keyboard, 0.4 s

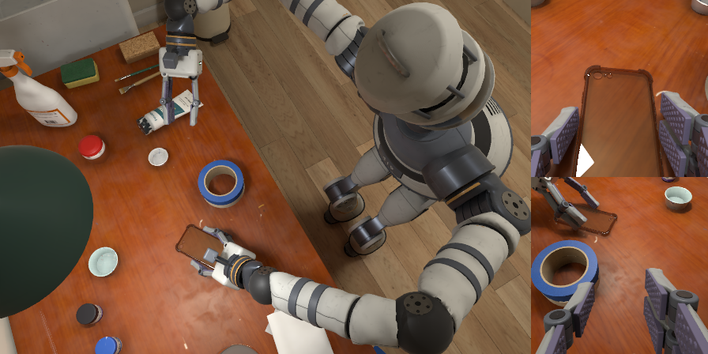R -203 721 444, -9 67 -73, -99 0 12, 44. L -153 861 167, -64 64 43, 45 -14 88, 69. Camera 887, -1 93 38, 100 1 0

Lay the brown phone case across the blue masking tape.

L> d1 r45 w4 e1 x10
